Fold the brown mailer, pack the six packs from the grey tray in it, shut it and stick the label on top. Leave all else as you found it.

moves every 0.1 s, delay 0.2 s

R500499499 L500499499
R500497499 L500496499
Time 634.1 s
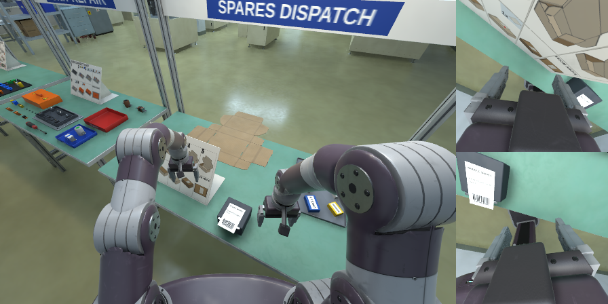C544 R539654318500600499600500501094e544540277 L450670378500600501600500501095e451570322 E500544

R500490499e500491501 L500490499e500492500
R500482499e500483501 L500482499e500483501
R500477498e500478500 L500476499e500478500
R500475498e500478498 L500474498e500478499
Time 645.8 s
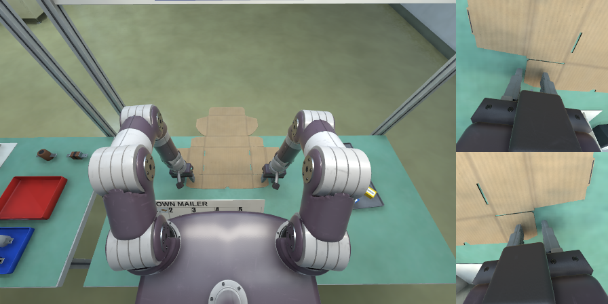C558 R548717340488599500599512502040e553592323 L449716341512599500599488502041e444590325 E500558

R499508500 L501504500
hold
hold
R497505500 L502503500
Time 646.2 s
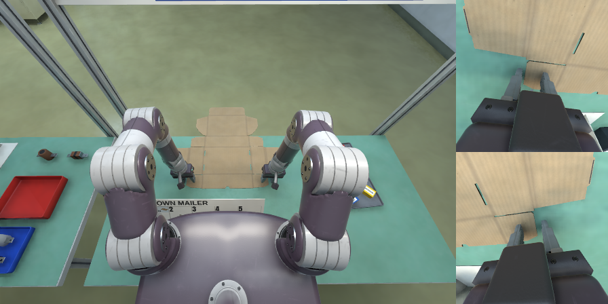C558 R548718341490599500599510502039e553593325 L450718342512599501599488502040e444592327 E500558

R496502500 L503502500
R492502500 L507502500
R488502500 L511502500
R489502500 L510502500
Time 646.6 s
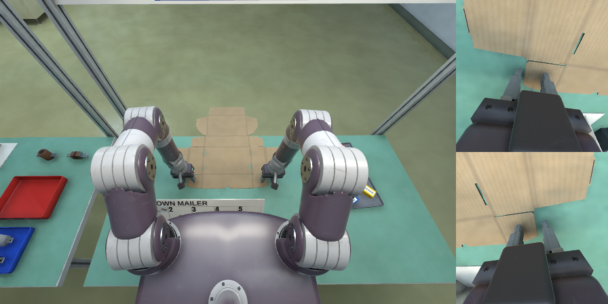C558 R548717340490600500600510502041e552592325 L449717342511599501599489502042e445592327 E500558

R491502501 L508502500
R492502501500500503500
hold
hold
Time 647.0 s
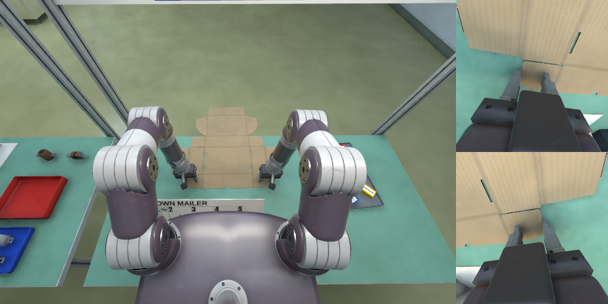C558 R545717340491600500600509502044e549592325 L452718342510600501600490502044e447592327 E500558

R494501500 L504501500
R495500499500500504506 L504500498499501497507
R495500493 L504500493
R494500486 L504500486
R494500477 L504500477
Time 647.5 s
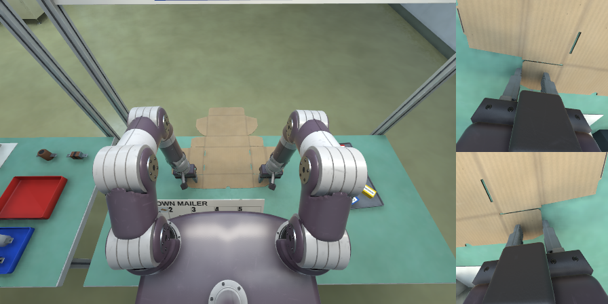C558 R545717340490600500600510502043e550592324 L452718341510600501600490502043e447592326 E500558

R495500473 L505500473
R496500477 L506500475
R496500483499500502505 L506500482499500497504
R496500491 L505500490
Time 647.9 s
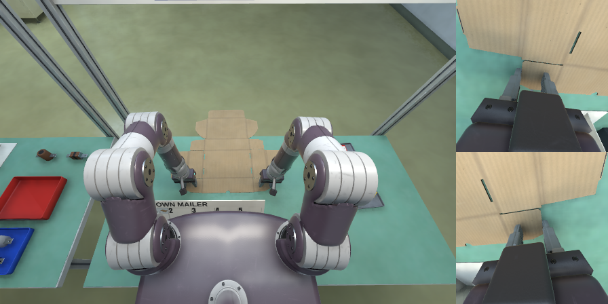C558 R545717332490599501599510502043e550592316 L452717334510600501600490502044e448591319 E500558

R496499496499500503505 L504500496
R495496498 L504497498
R495493499 L505493498500501497500
R494488499 L506488498
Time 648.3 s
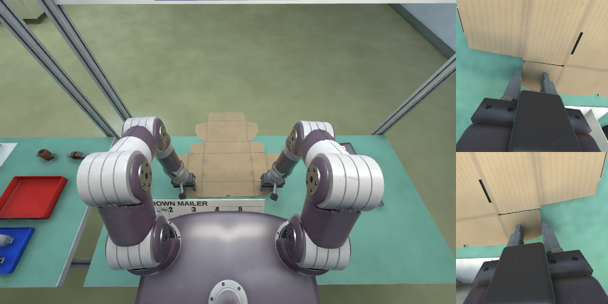C558 R546717329490599500599510502040e550592314 L452717330510600500599490502041e447591317 E500558

R492484498500500503500 L509484498
R488480498500500505500 L513480498500501495500
R483478498499500507500 L517478498499501493500
R475478498498500510490 L524478497499501490490
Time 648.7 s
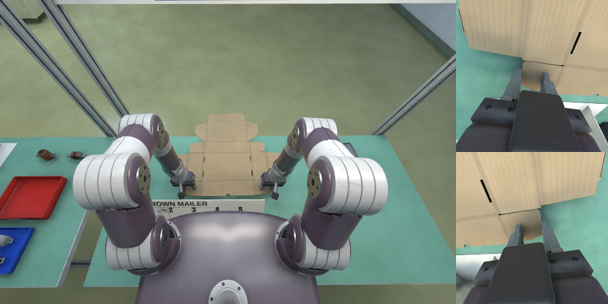C558 R546713329490599501599510502041e550587313 L452713330509600501600490502042e448587316 E500558

R500500499500500500491 L500500499500500500500
R500504499 L500504499
hold
L504500500500500497507
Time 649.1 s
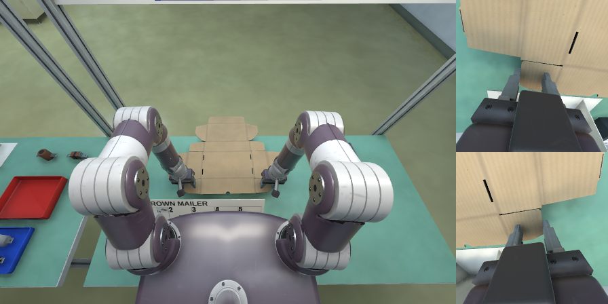C558 R545707329490599501599510502044e550582313 L452707331509600501600491502047e448581316 E500558

hold
R500499499500500502503 L500499499500500498493
R504501499500500503500 L495502498500500497500
R509504499499500504500 L490505497500501496496
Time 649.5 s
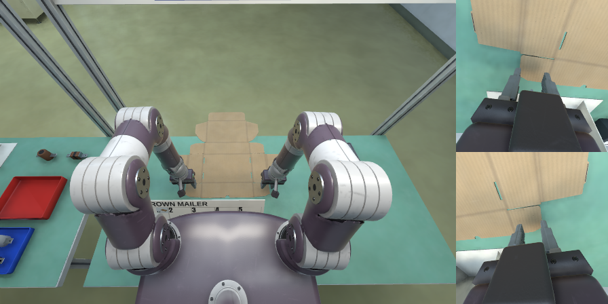C558 R545708329491600501600509502036e549583313 L453708330509600501600491502046e448582316 E500558

R509508498 L491508497500501497500
R506511499 L494511498
R503513499 L497513499
R501513499500500500504 L499513499
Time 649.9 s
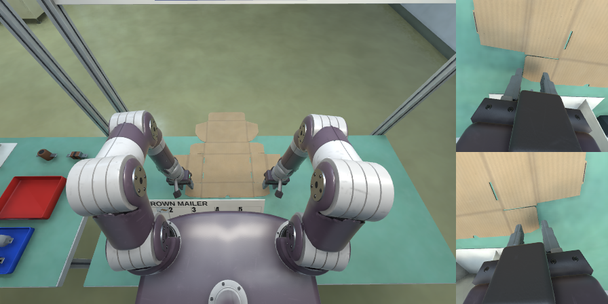C558 R548710329486599500599514502039e553585313 L450710330514599501599486501041e444585314 E500558

R499511499 L501511499500500500500
R498508499501501500497 L502508499
R496505499 L504505498
R494502499500500500500 L506502499
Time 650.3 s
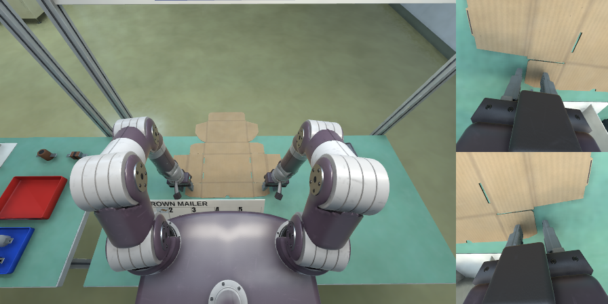C558 R548715328486599500599514502043e554591313 L449716330514599501599486501041e443591315 E500558

R491502499 L509502499
R490502499 L511502500
R493501500 L508502500
hold
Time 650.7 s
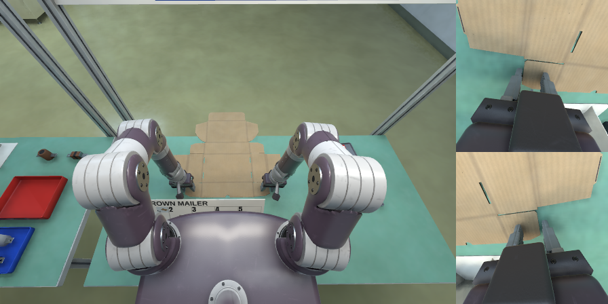C558 R546717329487599500599513501041e552592314 L451717330513599501599487501042e445592316 E500558

L505502500
hold
hold
R497500500500500502494 L504500500500500498494
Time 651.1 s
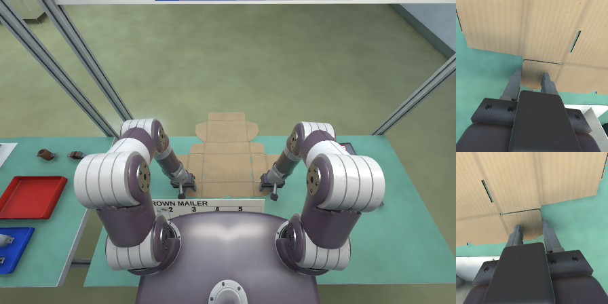C558 R545717329488599500599512501043e551592314 L452717330511599501599489502043e447592316 E500558

R498499501500500501493 L503499500500500498493
R497498500500500500500 L504498500500501499500
R496496499501500498500 L504496499500501501500
R495495499501500497500 L504495498499500503500
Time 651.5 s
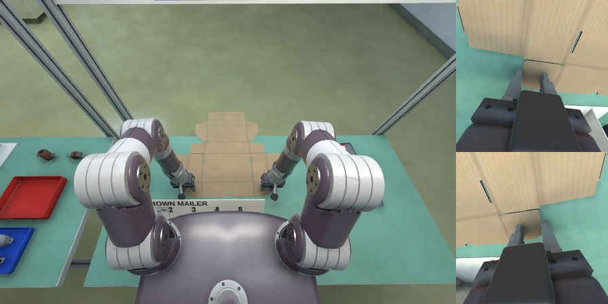C558 R546717328490599500599510501038e551592314 L451717330510599501599490502039e447591315 E500558

R495495499500500496500 L505495498499500504500
R495496499500500496500 L505496498500500504500
R495496499500500497500 L505496499500501503500
R495496499499500498500 L505496498499501502500
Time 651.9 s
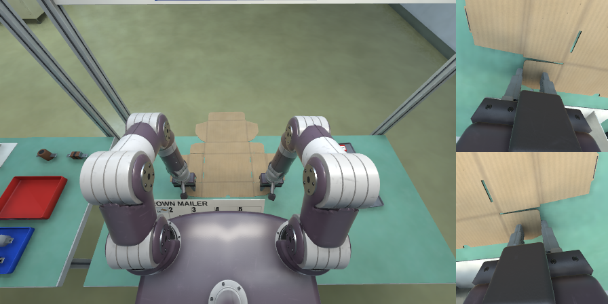C558 R546716329498600501600502501038e547589317 L452716330502600501600498502039e450589318 E500558

R495497499499500499500 L505497499499500501500
R495499499500500500500 L504499499500500500500
L504499499
hold
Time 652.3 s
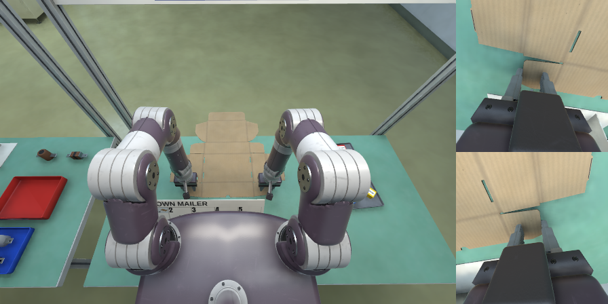C558 R545714328504600500600496502039e543587320 L452714330496600500600504502039e454587321 E500558

hold
R495496499499500507500 L505496499499500493500
R494492499499500511500 L506493499500500489500
R493489499500500513507 L507490499500501487507
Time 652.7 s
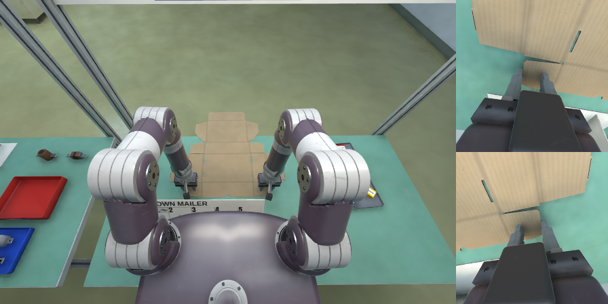C558 R545714328504600501600496502039e543587320 L452714330496600501600504502039e454587321 E500558

R491487499500500513500 L509488499500501487500
R489486499500500511500 L512486499500500489500
R487485499500500509500 L514485499500500490500
R481484499499500510500 L519484499500500490500
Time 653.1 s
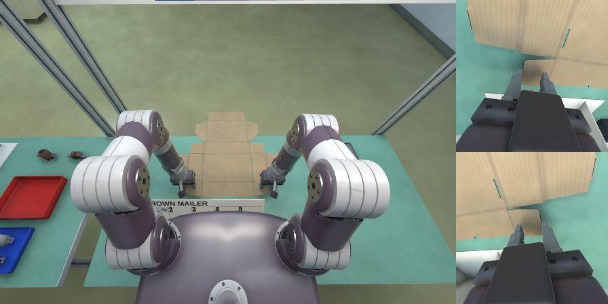C558 R544709329489599501599511502039e549585314 L453709330511599501599489502040e448584316 E500558

R476483499499500511500 L525483499499500489500
R470486498499501511500 L530486499499501489500
R467491498500501511500 L534492499499501489500
R464499498499500511500 L536500499499500489500
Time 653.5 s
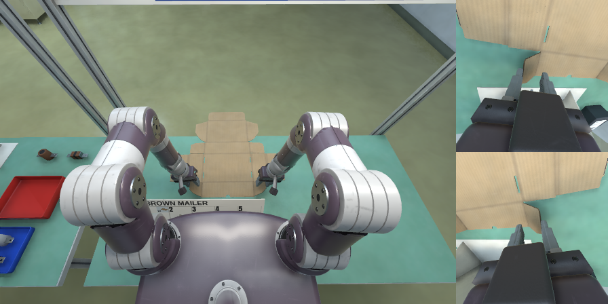C558 R537701329478598500598522502038e549579310 L460701331521598501598479502038e448578312 E500558

R464506498499500510514 L536507499499500490514
R466515498499500509500 L534515499499500491500
R470522498500500508496e490525504 L530522498500500492500e505518500
R503499504500500499500 L501502503499500499495
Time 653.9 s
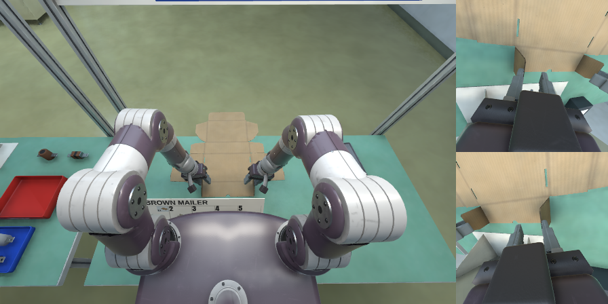C558 R523697330467595500595533501048e544577308 L473697332532595502595468501048e454576311 E500558

Re508481494 L500501503500500500500e500502502
hold
R500499498500500501500
hold
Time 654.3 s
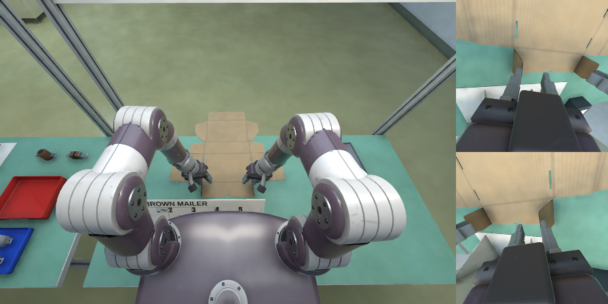C558 R522696329467595500595533501036e543576306 L473695331531595501595469501043e454574308 E500558

R500498499500500500505 L500500499
R500495499 L500496499500500500503
R502494499500500500507 L499494499500500500505
R505495499500500499500 L495495498500500501500
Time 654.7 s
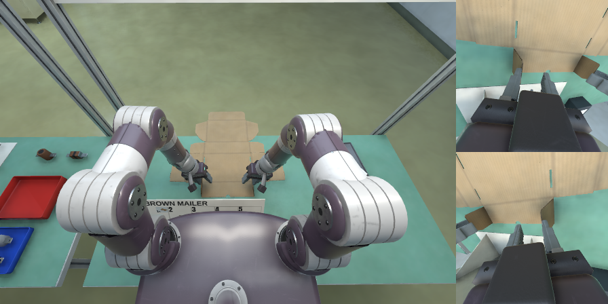C558 R522695329467594500594533501041e543576305 L473695331531595501595469501044e454574309 E500558

R513497498500500497509 L489498498500500502509
R524499498500500494500 L479500498499500504500
R531500497500500493508 L473501496499500506508
R531500497500499493500 L473501496500500506500
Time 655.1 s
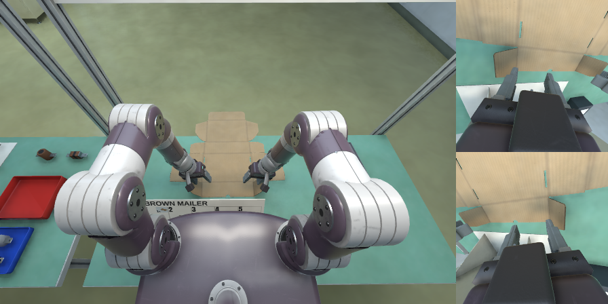C558 R525694329469595500595531501057e544574305 L471694331530595501595470501058e453572308 E500558

R524500497500499494500 L479501496500500505500
R513500498 L489500498
R504500499
hold
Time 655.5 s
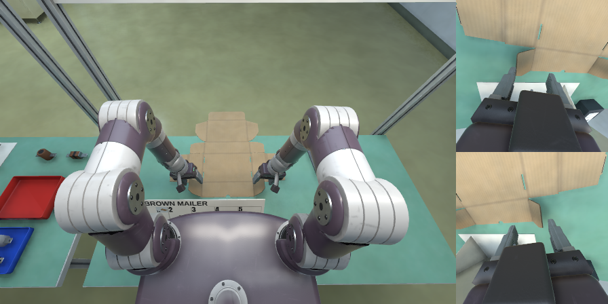C558 R537694328477597500597523502065e549571306 L460694330523597501597477502066e448571309 E500558

hold
hold
R499504499 L498506498
R498509499500500500503 L495513499500500501503
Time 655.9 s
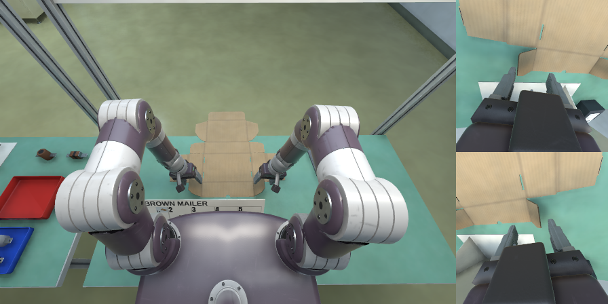C558 R538694328478598499598522502065e549571307 L459694330522598500598478502066e448571310 E500558

R497513499 L496518499
R497514500500500500490 L498519500500500500490
R497514499 L501517499
R496512499501501500491 L505511498500500500491
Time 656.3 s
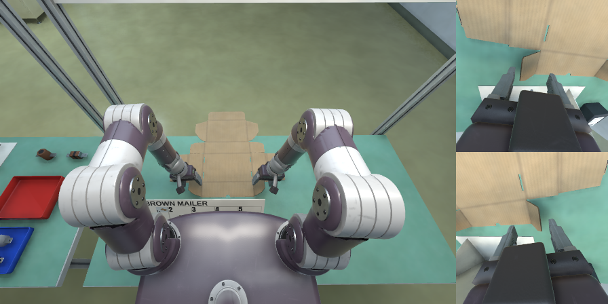C558 R537698328478598499598522502066e549575308 L458701330521598500598479502066e447576311 E500558

R492504498501500501500 L511499499501500498500
R488494499501500503492 L516490499501500496492
R485491499500500505500 L520487499501500496500
R483493499500500506496 L522490499500500495496
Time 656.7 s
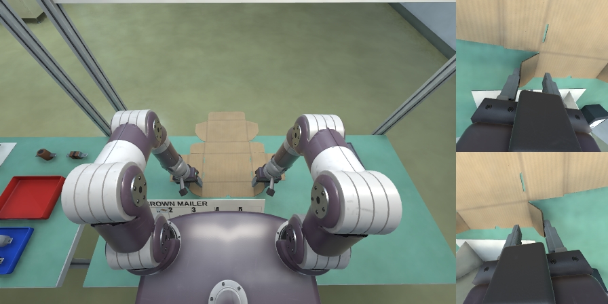C558 R534702328477597499597523502040e547579308 L461703330523597500597477502041e448580311 E500558

R481496499500500506500 L523494500500500494500
R478499499500500506500 L524498500500500494500
R476502498500500506500 L524503499500500494500
R476505499500500506500 L523506499500500494500
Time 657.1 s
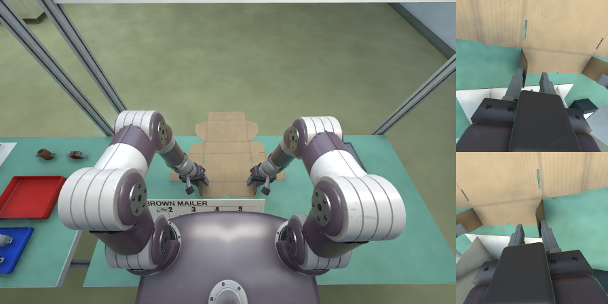C558 R526700328470595500595530501037e545579306 L471700330530595500595470502038e452578309 E500558

R479510499500500505500 L521510499500500495500
R482514499500500503500e491514510 L517514499500500496503e504509501
R488517499500500502500 L512517499
R494519499 L507519500500500499496
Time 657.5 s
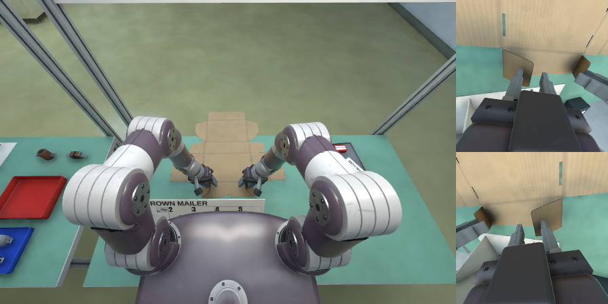C558 R518702328464593499593536501037e541583306 L480703330536593500593464502038e457583309 E500558

R496517499 L504516499
R497511498 L502511499501500500500
R499507498e498505505 L501507499
R500504499 L500505499
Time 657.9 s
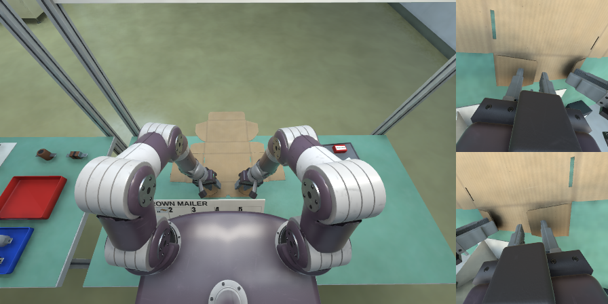C558 R514711328462593499593538501037e539590308 L484711330538592500592462502037e459590310 E500558

R500503499
R500501500
R500498500 L500499499
R501494500501500499503 L499496499500500501503
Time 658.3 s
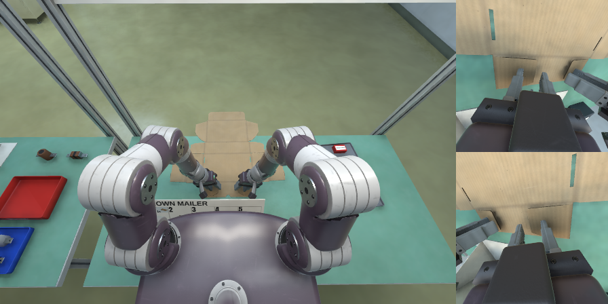C558 R513713328462593499593538501036e538592310 L484713330538592500592462501037e459593311 E500558

R504483499501500496500 L496484499500500504500
R507471498500500492500 L492471499500500508500
R513464498500500490500 L486464497500500510500
R519464498500500490500 L480463497500500510500
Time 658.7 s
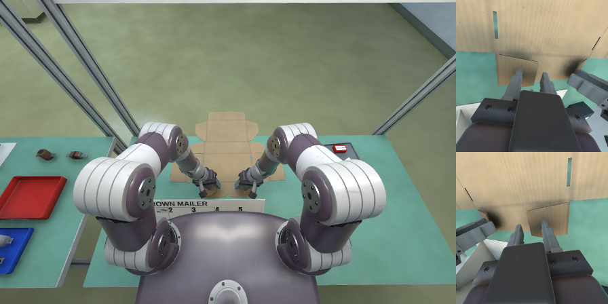C558 R514709328465594500594535501039e538588309 L483710330535593500593465502040e459589310 E500558

R526471503500500490500 L475470502499500510500
R532480511499500491500 L472480510499500509504
R533491526499500493500e513487533 L472492526499500507500e496490510
R530500540 L472499540499500504497
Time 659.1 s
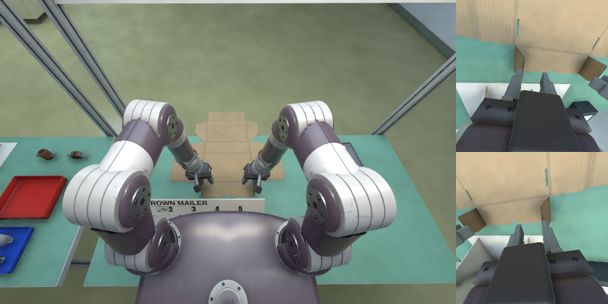C558 R522695329479598501598521501039e538572310 L475695331522598501598478502040e459572311 E500558

R527504546500500497500 L471503546499500503500
R525504547500500497500 L471504547
R523503546 L473502545501500502500
R522502540501500498500 L475501540501500502500
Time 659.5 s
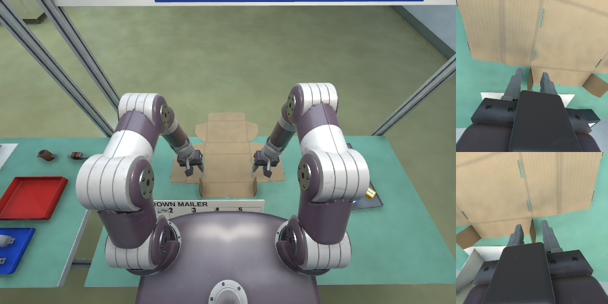C558 R536695346485599499599515501039e544571323 L461696348515599499599485502041e453574318 E500558

R515500524501500498500 L484501524501500502500
R505499508 L494500508
hold
R500499499
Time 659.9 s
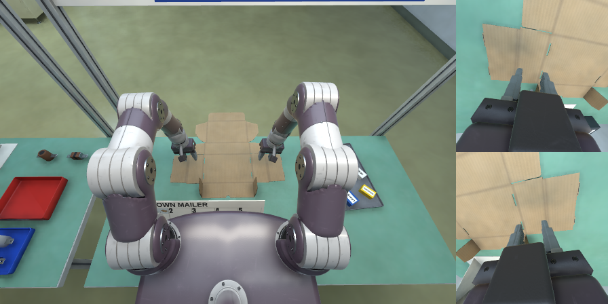C558 R544696360487599499599513502039e549576329 L453697361513599499599487502041e448580324 E500558

R501501502 L499500502
R504508519 L496507519
R507515537 L493515536500499500500
R509520545 L491521543
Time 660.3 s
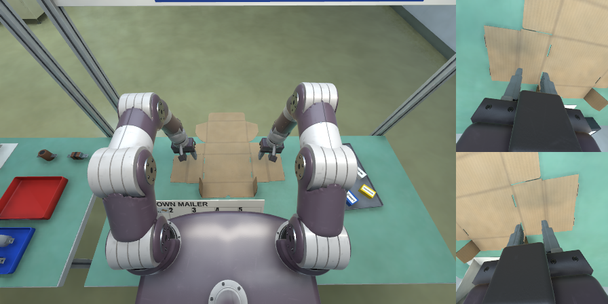C558 R544697362487599500599513502039e549577331 L452697364513599500599487501041e448580325 E500558

R508523545500499500500 L491524543
R506526539 L493526538
R504527531 L494527532
R502524521 L496525522
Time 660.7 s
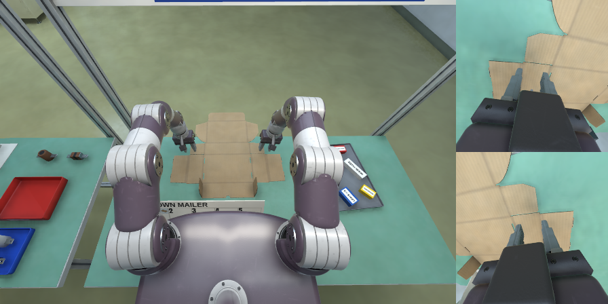C558 R547706380487599498599513502039e551592336 L449707381513599499599487502041e446596332 E500558

R501520512 L499520512
R500514505 L501514505
R498510500 L502510501
R495505499 L504506499
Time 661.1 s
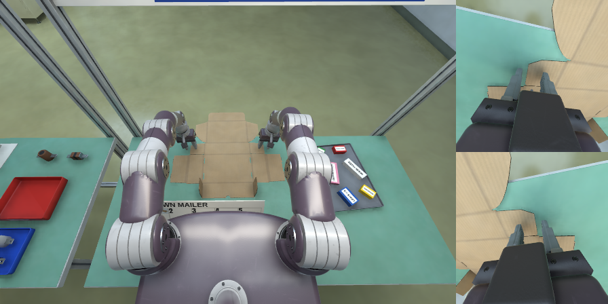C558 R548717389487599498599513503039e552611338 L448717390513599499599487502041e445615335 E500558

R493503499 L506503499
R491502499 L510504499
R491501499 L513504498
L511504498
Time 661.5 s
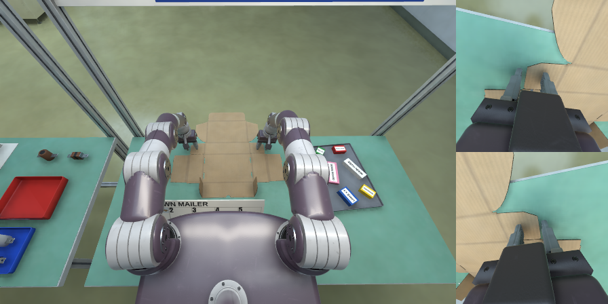C558 R546719390488599499599512502040e551615339 L449718391512599501599488503042e446618336 E500558

R498500500
hold
hold
R498501499
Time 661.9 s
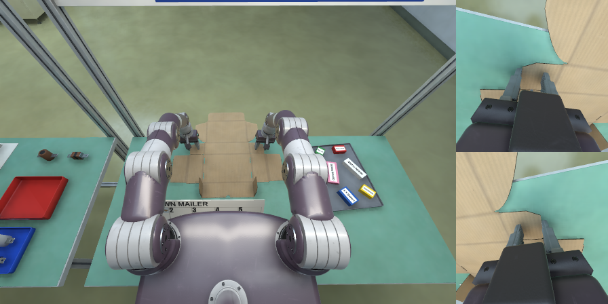C558 R544719390488599499599512502041e549615339 L450719391511599501599489503043e448618336 E500558

R498502499 L507503498
R498503499
hold
R498504499
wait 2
R498501499500500502495 L506501498499500497494
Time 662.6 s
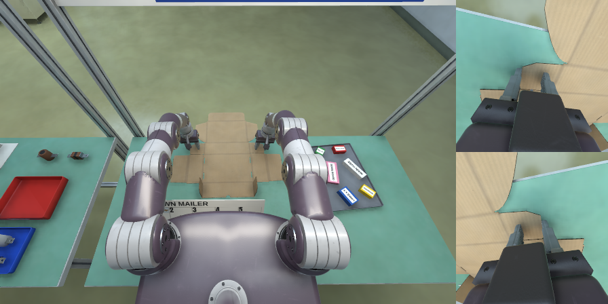C558 R545719390489599499599511502041e549615339 L451719391510599501599490503043e448618336 E500558

R499497499 L506499498
R497492499 L507493498
R495486499 L508487498
R492482498501500503500 L509483497500501497500
R488481497500500504500 L512481497500501495500
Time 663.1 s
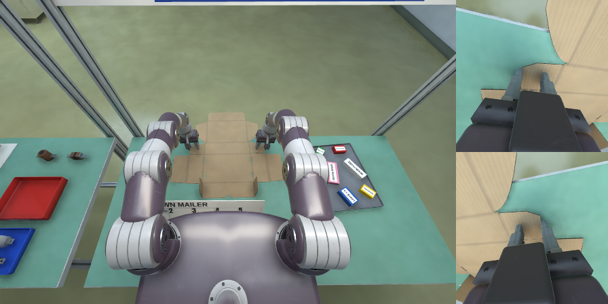C558 R545718389489599499599511502038e549613338 L450718390511599500599489503040e447616335 E500558

R484480497499500505500 L516480497500500494500
R480480497499500507507 L520481497499500493500
R476483497500500509500 L525483497499500491500
R479482499500500509500 L522482500500500491500
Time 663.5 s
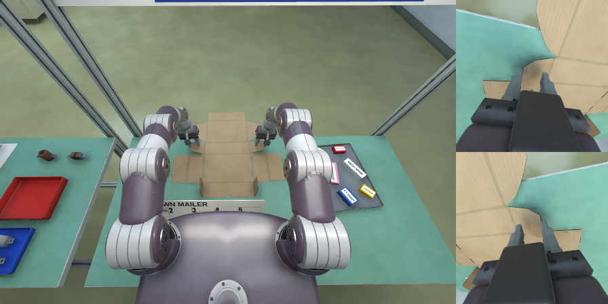C558 R543710390487599500599513502039e548605339 L452710391513599501599487502040e448608336 E500558

R486487498 L514487499500500494500
hold
L501498498
R500500499500500501500
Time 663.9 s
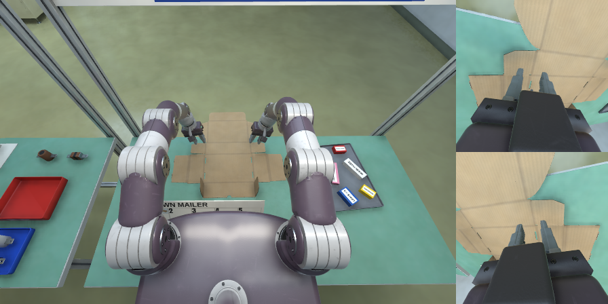C558 R534703389476597500597524502036e547599338 L462703390524597500597476503037e450603335 E500558

hold
hold
hold
hold
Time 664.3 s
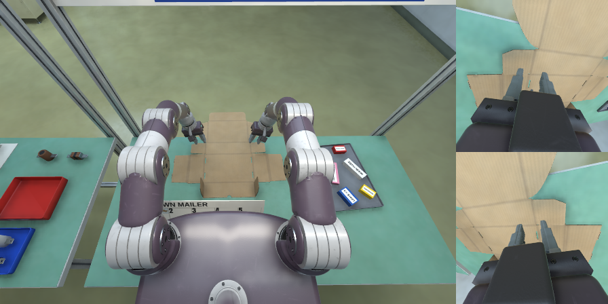C558 R533703389475597499597525502036e547600338 L462703390524597500597476503037e450603335 E500558

hold
R500499498 L500499498
L499499498
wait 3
R490496498500500502500 L511496499500500497500
R480493498500500504500 L521493499500500495500
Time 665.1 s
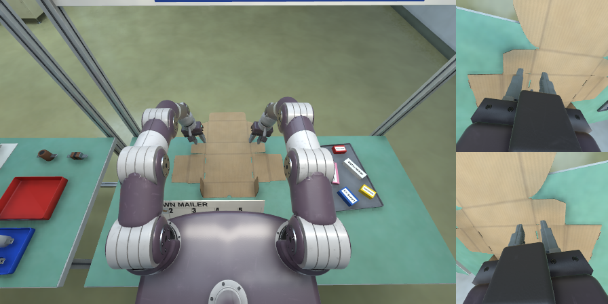C558 R533703389475597499597525502036e547599338 L462702390524597500597476503037e449603335 E500558

R473495498500500506500 L526495499501500494500
R471499498500500507500 L529500499501500494500
R470506498500500507500 L530506499500500494500
R472512498500500506500 L528511499500500494500
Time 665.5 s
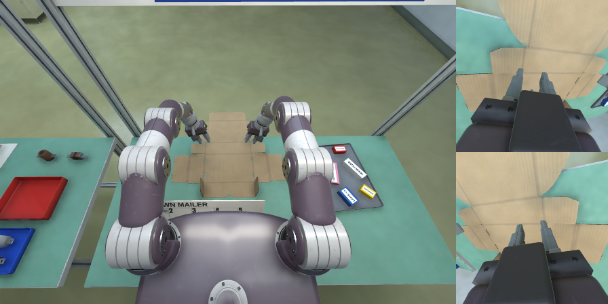C558 R526701389470595499595530502036e544599338 L469701390530595501595470503037e452602335 E500558

R480517499500500504500 L520517500500500496500
R487520499 L512521499500500498500
R493519499 L508519498
R495516498 L505515499501500499500
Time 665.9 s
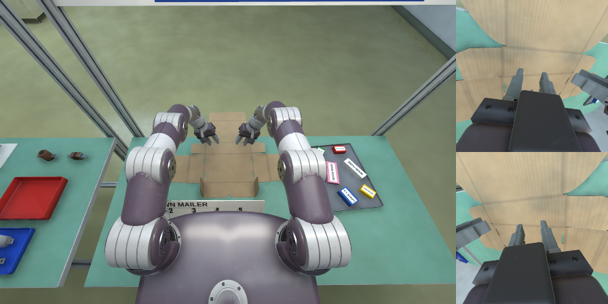C558 R515706388463593499593537502036e540605338 L481706391537593500593463503037e456609335 E500558

R497511498 L503511499
R499506498 L501507498
R500503499 L500504499
R500502499
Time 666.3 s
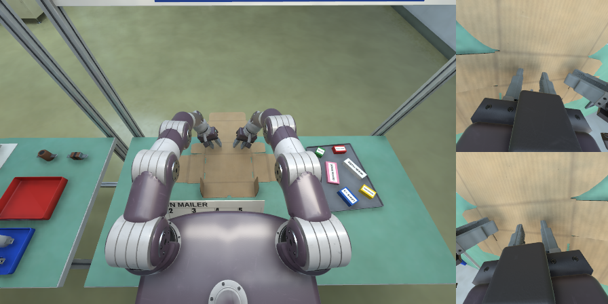C558 R512714388463593498593537502036e539613338 L483713390538592500592462502037e457617335 E500558

L500500499
R500498499500500500505 L500498498500500500504
R502491499500500498500 L498491498500500502500
R504482499501500496500 L496482498500500504500
